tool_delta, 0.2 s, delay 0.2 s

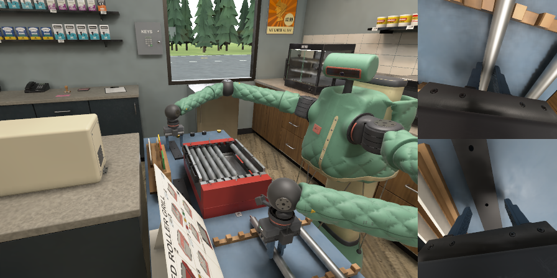R -206 580 1240, 0 100 -1, 94 0 34, 70. L 198 580 489, 0 100 0, 96 0 28, 24. Base. Camera 613, 0 40 92, 100 0 0

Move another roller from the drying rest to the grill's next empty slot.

R500500500 L504500446499500503476 B500500500
